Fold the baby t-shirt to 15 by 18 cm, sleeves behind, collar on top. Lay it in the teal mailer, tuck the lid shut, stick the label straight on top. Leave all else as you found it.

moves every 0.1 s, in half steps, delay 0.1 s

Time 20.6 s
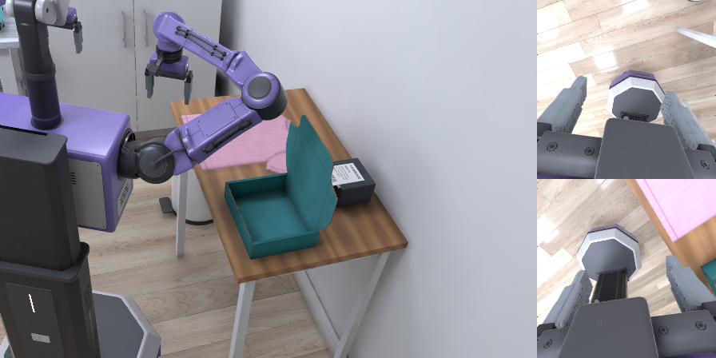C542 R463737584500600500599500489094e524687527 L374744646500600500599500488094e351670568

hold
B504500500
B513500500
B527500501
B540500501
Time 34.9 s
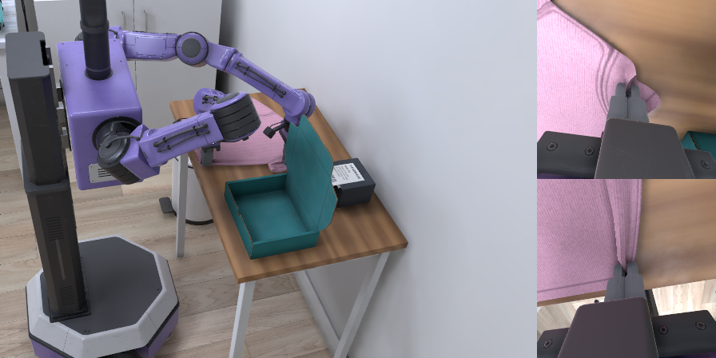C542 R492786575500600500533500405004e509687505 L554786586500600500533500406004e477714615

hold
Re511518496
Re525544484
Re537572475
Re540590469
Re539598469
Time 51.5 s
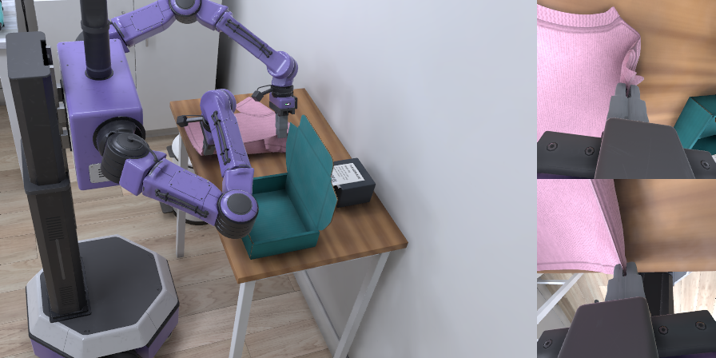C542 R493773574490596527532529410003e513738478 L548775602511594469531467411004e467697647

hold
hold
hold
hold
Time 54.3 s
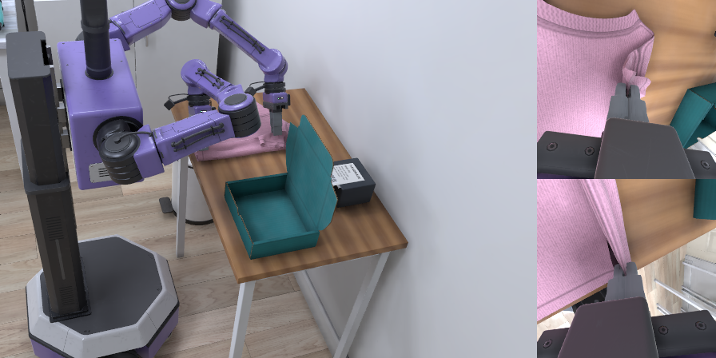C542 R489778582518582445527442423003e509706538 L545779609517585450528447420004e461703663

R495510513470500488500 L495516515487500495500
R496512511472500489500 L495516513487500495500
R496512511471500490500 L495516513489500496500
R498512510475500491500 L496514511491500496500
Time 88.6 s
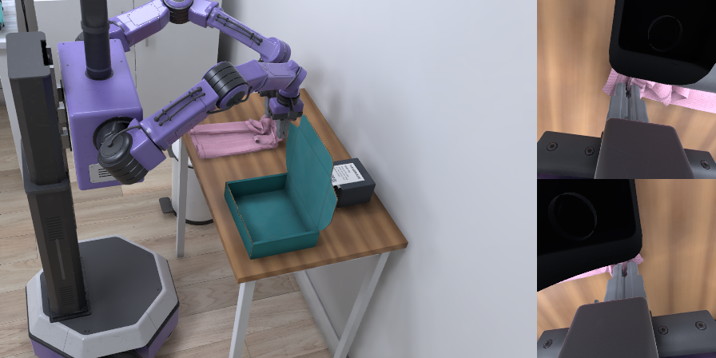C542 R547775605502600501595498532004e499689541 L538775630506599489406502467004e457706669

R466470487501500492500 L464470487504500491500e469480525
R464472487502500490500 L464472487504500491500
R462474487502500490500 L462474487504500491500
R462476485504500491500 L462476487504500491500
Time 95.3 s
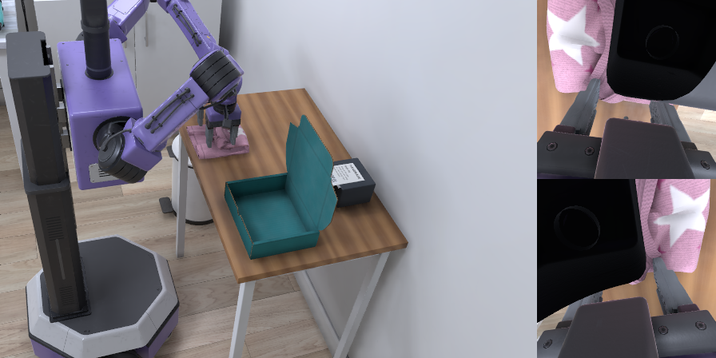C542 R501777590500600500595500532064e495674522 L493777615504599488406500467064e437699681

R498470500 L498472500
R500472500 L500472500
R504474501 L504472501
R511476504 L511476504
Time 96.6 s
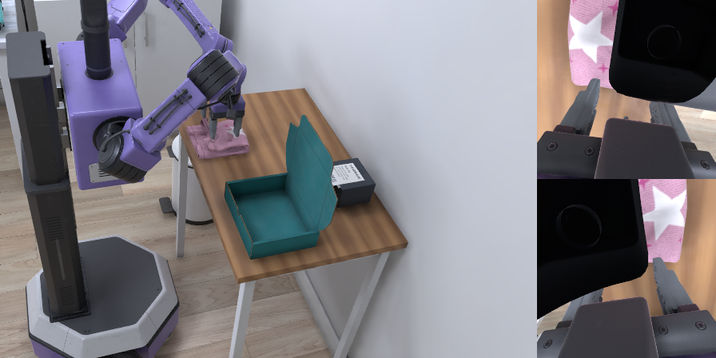C542 R504770591500600500595500532064e494672519 L495770616504599488406500467064e436696681

R502500500500500500495 L502500500500500500495
R515500505504500503500 L513498507504500501500
R529500508507500503495 L526498511509500504500e523498486
R542498512511500504500 L540498516513500505495
R548498513513500505497 L548498517517500507500
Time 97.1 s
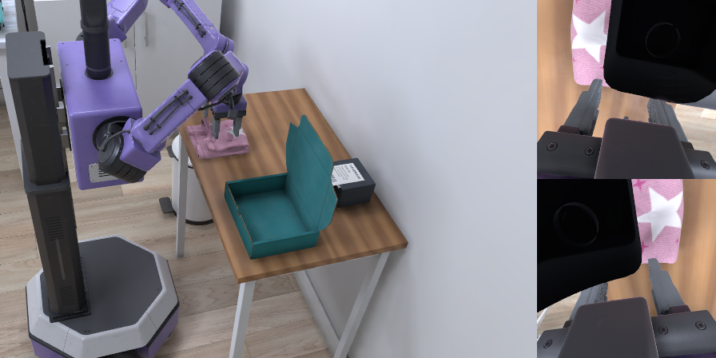C542 R506770592499600502595500532053e496673518 L497769617503600491406500467053e439695679

R550498514513500505500 L549498520519500506496
R550498514515500505500e533530476 L549498520519500506500
R548498513515500505500 L545498519521500506500
R546500513517500505500 L543500518521500508500
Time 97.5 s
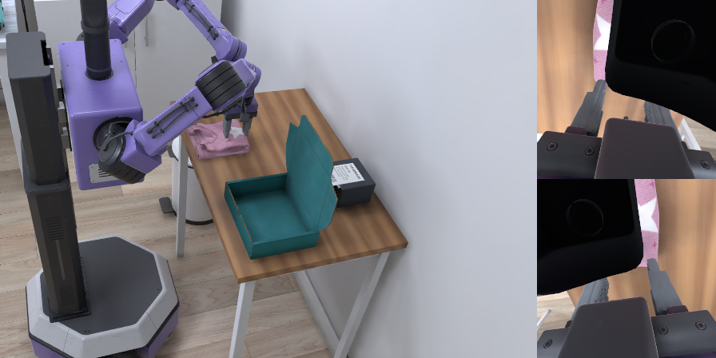C542 R514769594496599510595501533050e501678514 L505769620499600501405500467050e446693673

R542500512517500505500 L540500516521500508500
R535502509517500505500 L534502515521500506500
R529504508515500505500 L528506511519500506500
R525512507513500505500 L524510511517500505500
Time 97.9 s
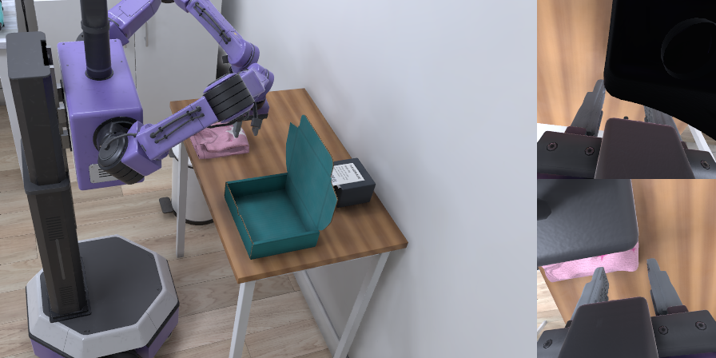C542 R520770596493598519594501533050e505682511 L511770622495599512406499467050e452691666

R521518506512500502500 L521516508515500505500
R519522506510500502500 L517520507514500503500
R513524505508500501500 L513524507512500502500e524510480
R509522504507500503500 L509524504512500502500e521512484
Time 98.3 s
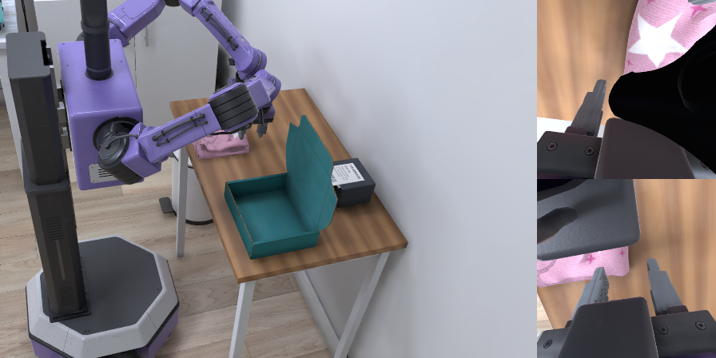C542 R524772596491597525594500533050e507685509 L514772624492598520406499467050e456692661

R506516501 L506518503
hold
L500504500
hold
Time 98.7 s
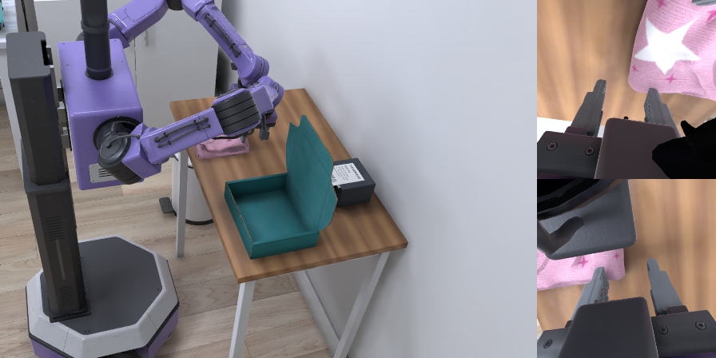C542 R525775597490596527594501533050e509687508 L515775624491597524406500467050e458693660

hold
hold
R498510502 L500510498500500502500
R495520503499500504500 L500518498499500504500
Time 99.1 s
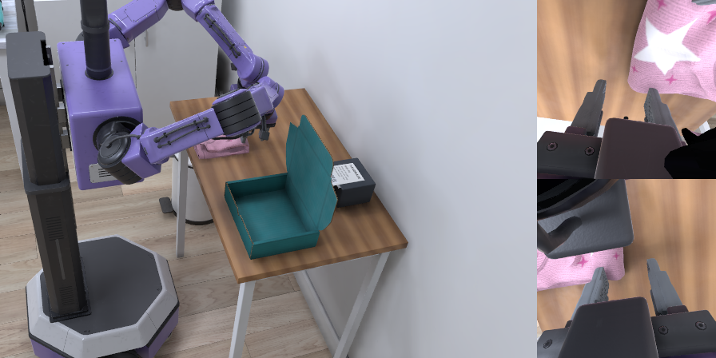C542 R525775597490596527594501533050e509687508 L515775624491597524406500467050e458693660

R491530502 L500528500499500506500
R491534502499500506500 L500534500497500507500
R491534502499500506500 L500534500
R491530502497500506500 L498532498497500506500
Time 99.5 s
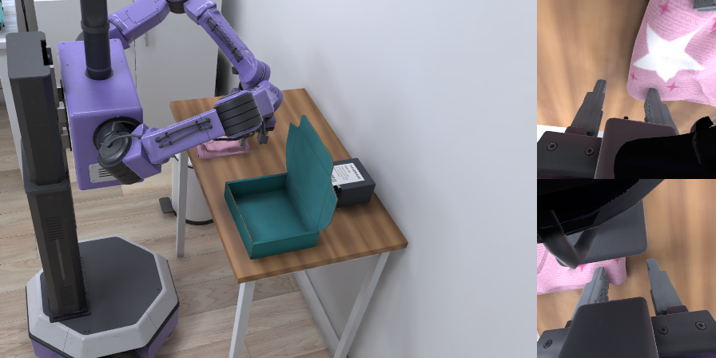C542 R523780597487596527594503533050e510690510 L515780624488597523406496467050e460696659

R493522503 L498522500
hold
hold
hold
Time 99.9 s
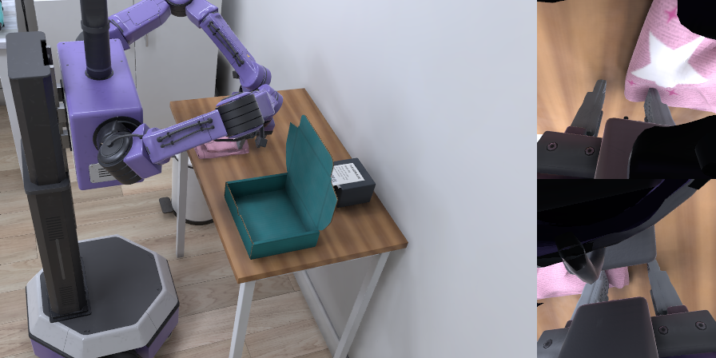C542 R523782598486596525594505533050e511691512 L515782624487597522406495467050e461697659

hold
hold
R500502500 L500502500
hold
R500504500 L500504500
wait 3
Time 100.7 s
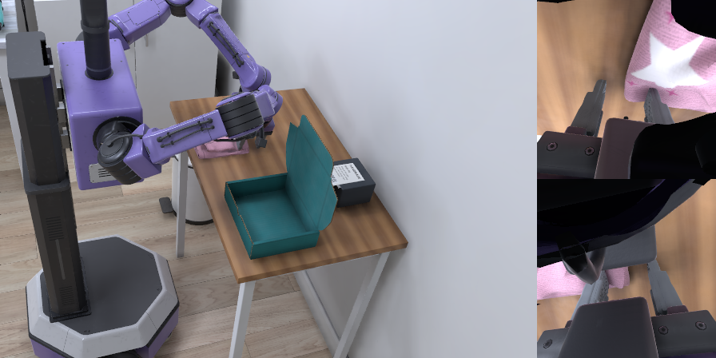C542 R523783598486596525594505533050e511691512 L515783624487597522406494467050e461697659

R500502502
L500502500
hold
R500502500 L500504502
hold
R500502500
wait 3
R500504502
L500504500
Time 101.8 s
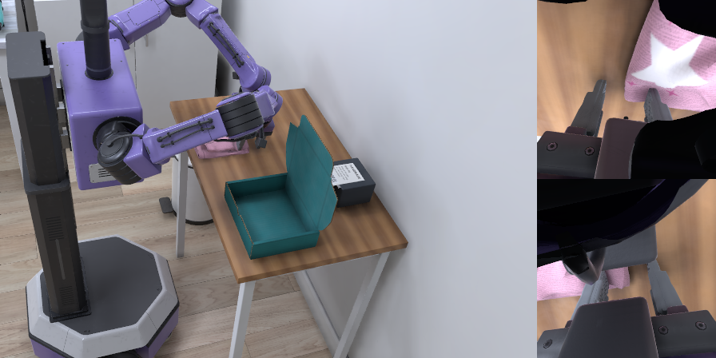C542 R523783598486596525594505533050e511691512 L515783624487597522406494467050e461698659

hold
L500506502
R500504500
hold
R500506502
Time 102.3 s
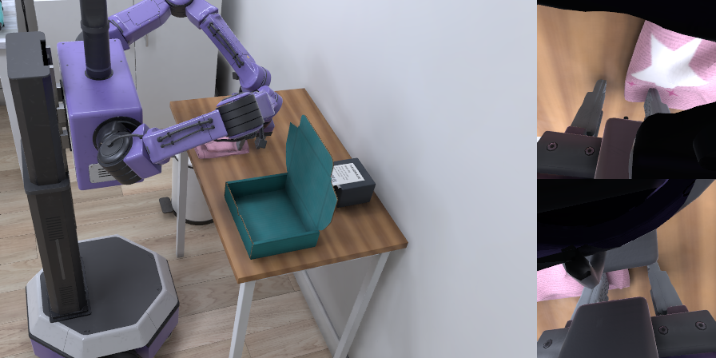C542 R522784598486596525594505533050e511692512 L515783624487597522406494467050e461698659

hold
hold
hold
R500502502500500500497 L500504502502500500497
hold
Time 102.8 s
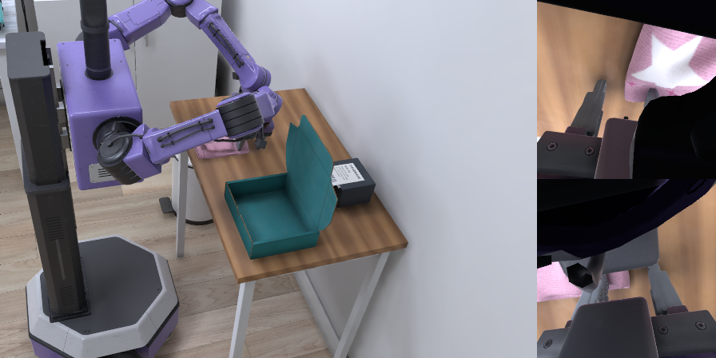C542 R522784598486596525594505533050e511692513 L515783624486597522406494467048e461698659

R500502502500500500497 L500504502502500500497
hold
R502504500500500500497 L502504502500500498497
hold
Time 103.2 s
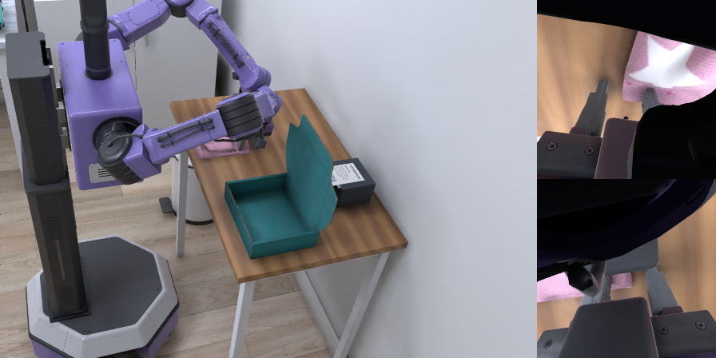C542 R522784598485596525594506533044e511692513 L515783624486596522406494467044e461698659

R502504500500500500497 L502504502500500498497
hold
R502502500500500500497 L502504502500500500497
hold
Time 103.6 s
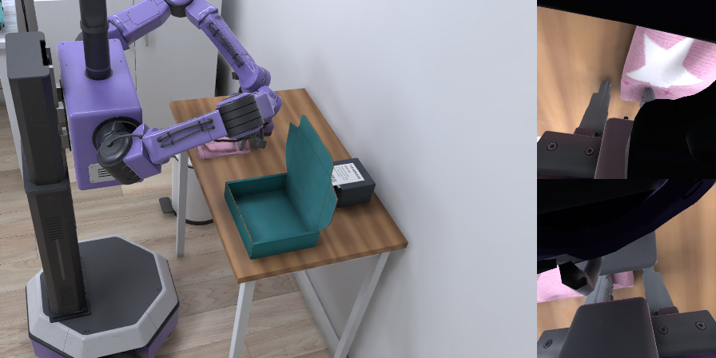C542 R522784598485596525594506533039e511692513 L515783624486597522406494467039e461698659

R502502500500500498497 L502504502500500500497
hold
R504504501500502498497 L502504500500500498497
hold
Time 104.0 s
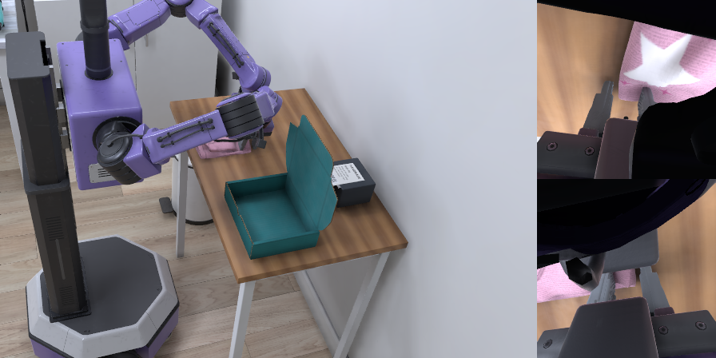C542 R522784598485596526594506533030e511692512 L514783624486597522406494467031e461698659

R502504500500500500497 L502504500500500498497
hold
R502504500500500500497 L502504502502500500497
hold
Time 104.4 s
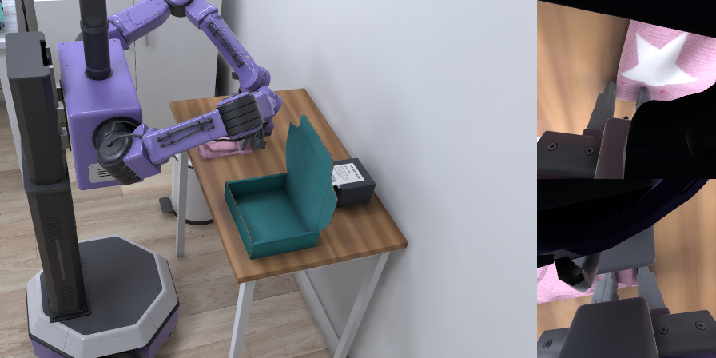C542 R522784598485596526594506533025e511692512 L514783624486597522406494467026e461698659

R502504502500500500497 L504504503502500500497
hold
R502506502500500500497 L504504503500500498497
hold
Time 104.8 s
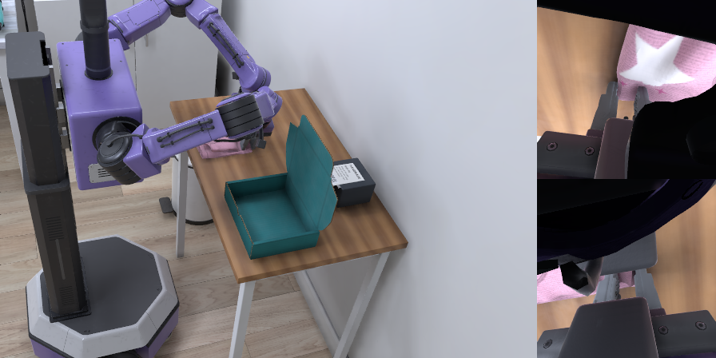C542 R522784598485596526594506533022e511692512 L515783624486596522406494467023e461698659

R502504500500500500497 L502506502500500498497
hold
R502506500500500500497 L502504500500500500497
hold
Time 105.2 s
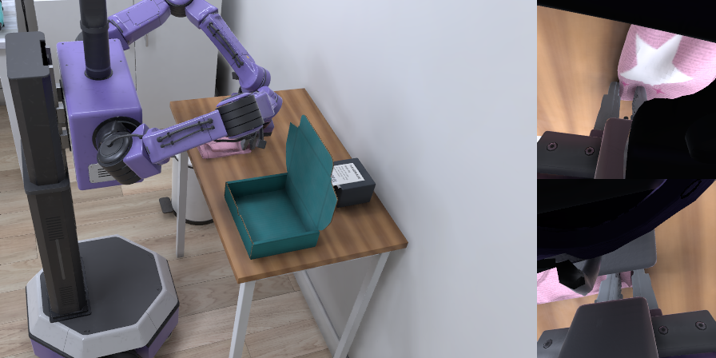C542 R522784598485595526594506533016e511692512 L515783624487597522406494467017e461697659

R502506500500500500497 L502504502500500500497
hold
R502506500500500500497 L500506502500500500497
hold
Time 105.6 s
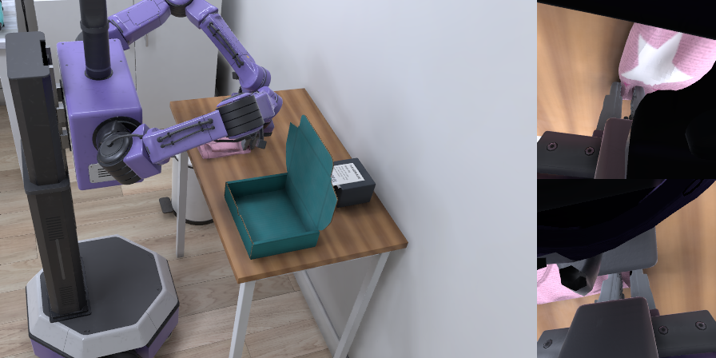C542 R522784598485595526594506533013e511692512 L515783624486597522406494467014e461697659

R502504500 L500504500500500500497
hold
R502506500
R502506500500500498497 L502506502
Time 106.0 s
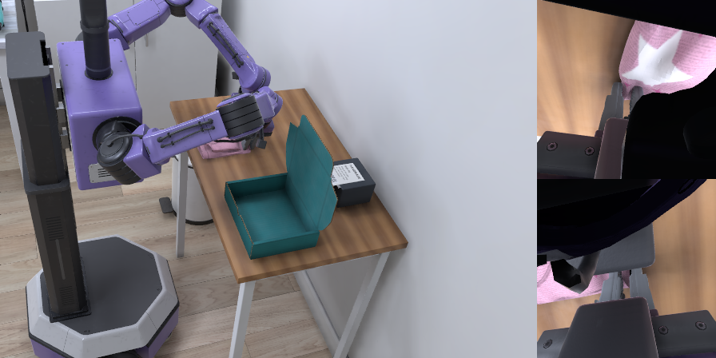C542 R522784598485595526594506533013e511692512 L515783624487597522406494467013e461697659

hold
L502504500
hold
hold
hold
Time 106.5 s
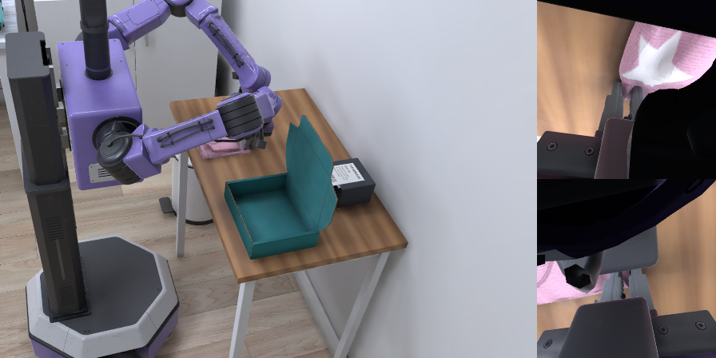C542 R522784598486595526594505533012e511692512 L515783624486597522406494467013e461697659

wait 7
R500504500498500500496 L500504502500500500496
hold
L500504502500500500497
hold
R502500500 L500502500502500498500
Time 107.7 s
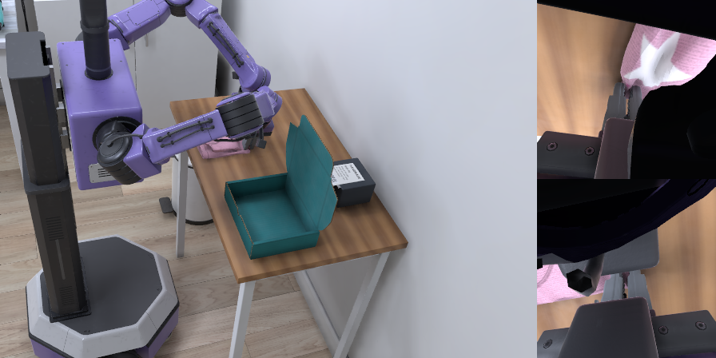C542 R522784598486596526594505533009e511692513 L515783624487597522406494467008e461697659

R502496498500500498497 L502496500503500496500
R502488498501502496500 L502492498503500496497
R502484498501502494500 L502486498503500494500
R502478498501500494500 L500482498503500494500
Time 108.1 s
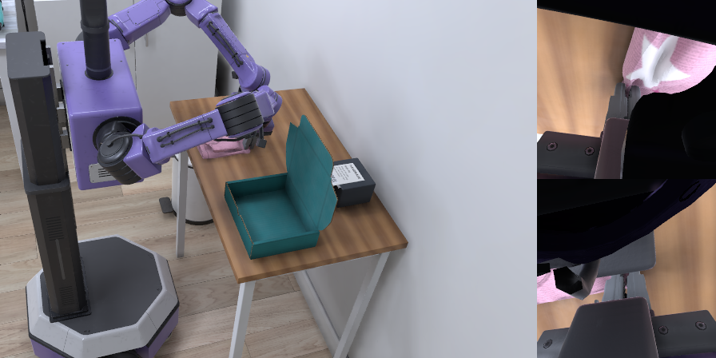C542 R522783598487596526594504533008e510690512 L515782624488597523406496467005e461696659

R502474498501500494497 L500478498503500494500
R498470500 L498474500503500494497
R496466499501500496500 L498470500503500496504
R492462499 L494464499
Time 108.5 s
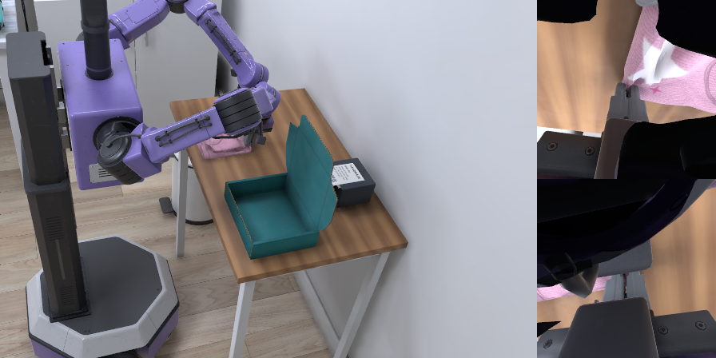C542 R523779598490596527595501533007e509687511 L515779623491596525406499467004e459693659

R491458496 L491460496
R485454493 L485454493e483478505
R481450492 L481450492
R475446491 L475446491
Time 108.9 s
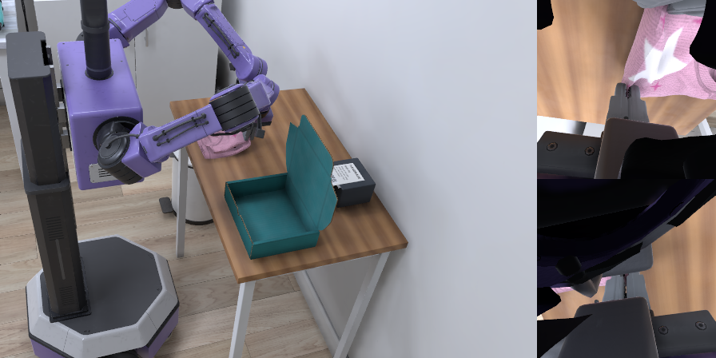C542 R521772597490596527595500533007e506683508 L513772623492596525406500467005e457689659

R473444491 L473444491
R471444490 L471442490
R471442490 L471442490
R471444490 L469442490
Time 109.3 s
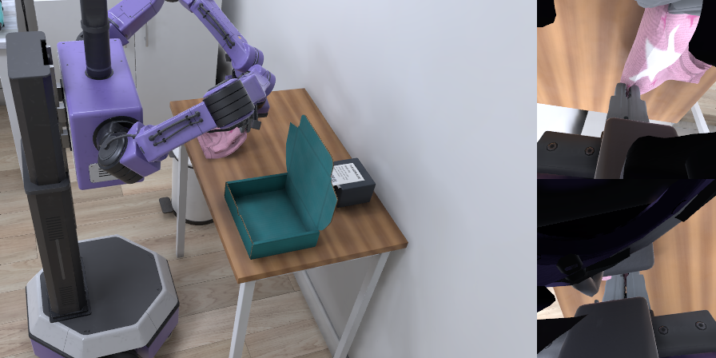C542 R517764596491596527595500533007e503678505 L509764621492596525406501467005e452684659

R469444490e481480474 L469444490
R467444490 L466444487
R466444487 L466446487e469474502
R464446487 L464446487
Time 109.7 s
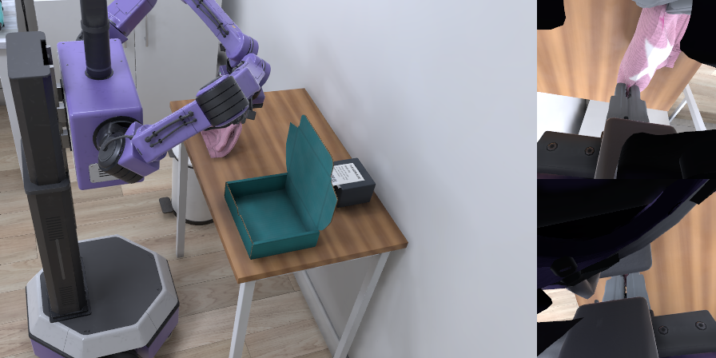C542 R512755594490596527595500533007e499675501 L504755620492596525406501467005e447679659

R464446487 L464446487
R466446487 L464446487
R468446488 L464446487
R471448490 L468446488
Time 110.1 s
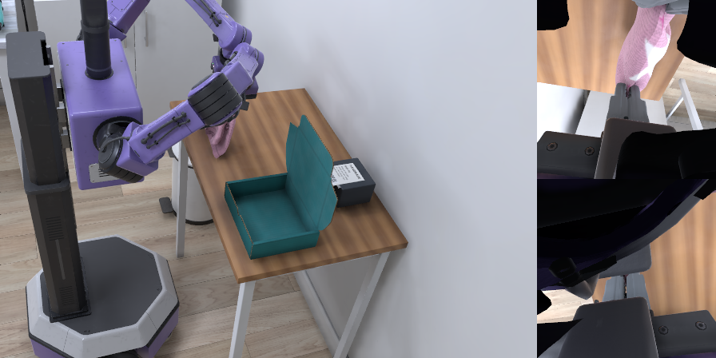C542 R507746592491596527595500532007e495671497 L499746618492596525406500467005e442675659

R475448491 L473446491
R479448492 L477448494e474482497
R483446495 L481448494
R485446495 L485448495
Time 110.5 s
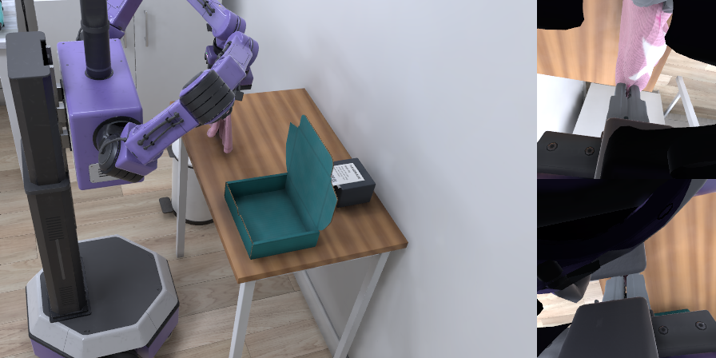C542 R503738591491596527595500533007e491669495 L495738616492596525406500467005e437671658

R487448495 L487448495
R489450496 L489450496
R491452496 L489450496
R492452499 L491452496
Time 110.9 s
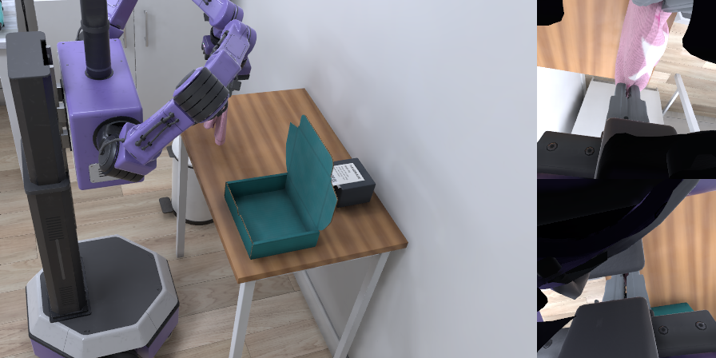C542 R501730590490596527595500533007e489667494 L492730616492596525406500467005e433668656

R492454499 L493454497
R494456499 L494456497
R496460499 L494460499
R498470500 L496472499
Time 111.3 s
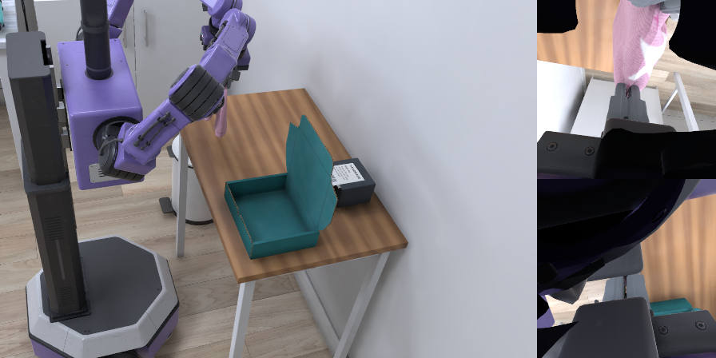C542 R500723590490596527595500533007e487666493 L491723615491596525406500467005e431666654

R500482500 L498484500
hold
hold
hold
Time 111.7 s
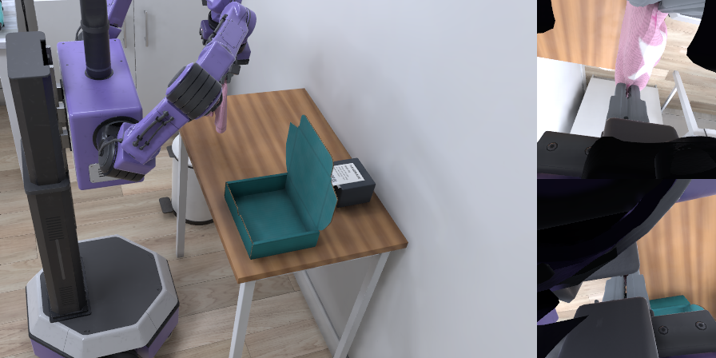C542 R500720590490596527595500533007e486665493 L491720615491596525406500467005e430665653

hold
hold
hold
hold
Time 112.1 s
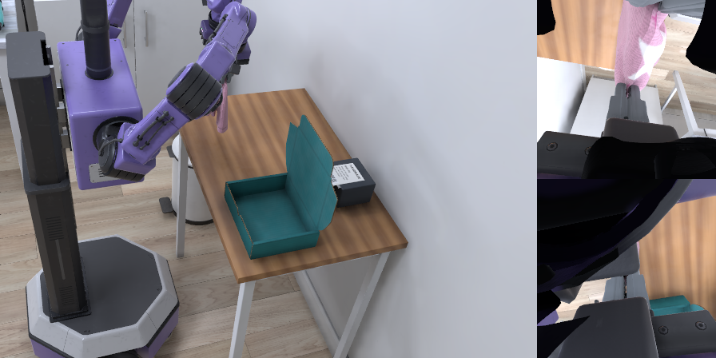C542 R500720590490596527595500533007e486665493 L491720615491596525406500467005e430665653

hold
hold
hold
hold
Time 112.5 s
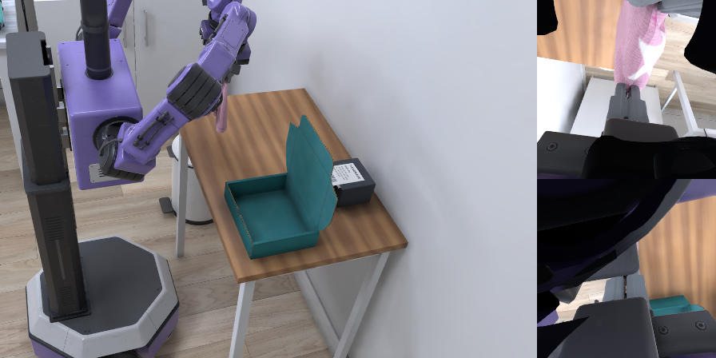C542 R500720590490596527595500533007e486665493 L491720615491596525406500467005e430665653

hold
hold
hold
hold
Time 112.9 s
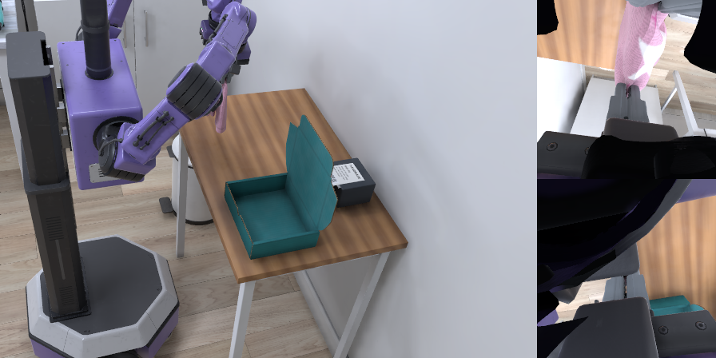C542 R500720590490596527595500533007e486665493 L491720615491596525406500467005e430665653

hold
hold
hold
hold
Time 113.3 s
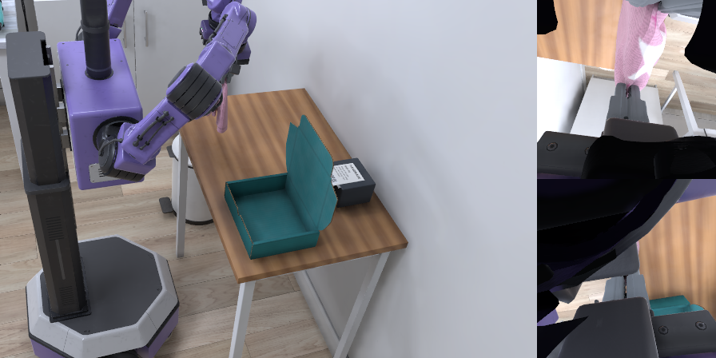C542 R500720590490596527595500533007e486665493 L491720615491596525406500467005e430665653

hold
hold
hold
hold
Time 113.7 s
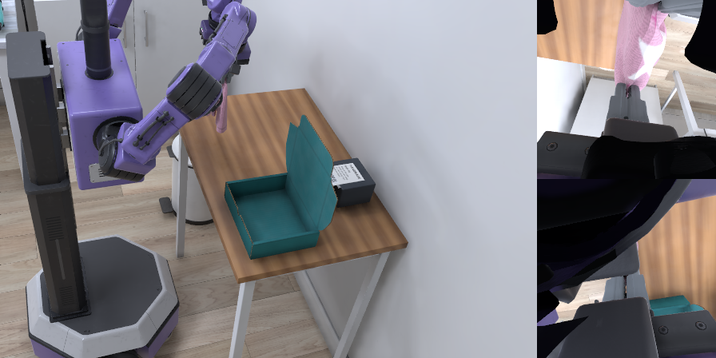C542 R500720590490596527595500533007e486665493 L491720615491596525406500467005e430665653

hold
R500500502502504500500 L502498502500504500500
R500498502502506500500 L505498505500506500500
R499498504502510500500 L509496508500510500500e508510512
R499496506502512500500 L512496510502512500500
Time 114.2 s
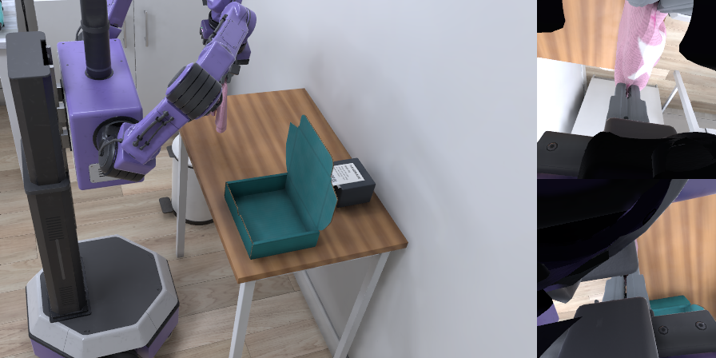C542 R500720590491596528595500531007e486665493 L491720615492596525405500469005e430665654

R499496508502516500500 L514496513502516498500
R500496510502518498500e491496502 L515496515502518498500
R500494512504522499500e494496501 L517496516502520498500
R499494514504522499500e498498502 L519494518504522501500
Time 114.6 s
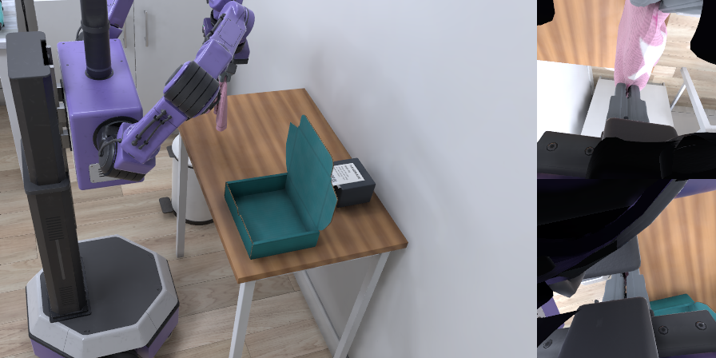C542 R500719591493595529597500524007e484664493 L493719617494596527403501476005e431667655

R499494514504524501500e500498502 L523494519504526501500
R499494516504526501500e497498506 L523494521504528499500
R499494518504528501500e499498506 L525494521504528499500
R498492520504530499500e499498506 L525494521504530499500
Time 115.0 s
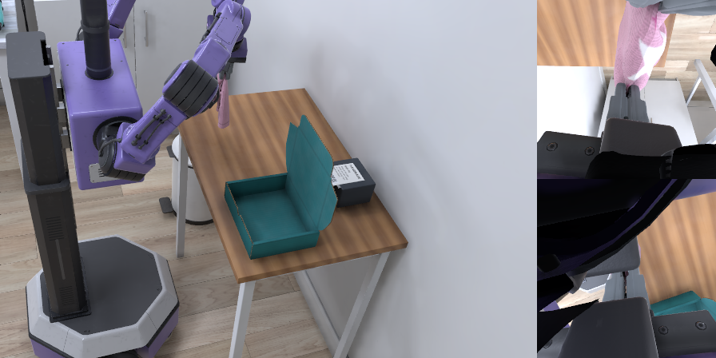C542 R500719594497595532600500510007e484664494 L497718620498596529400501490004e433669658

R498492522504532499500e496496509 L526492521504530499500
R498492520504532499500e496496509 L529492520504532499500
R498492522504532499500e496496511 L529492520506532499500
R498492522506532499500e493494513 L527492519506532499500
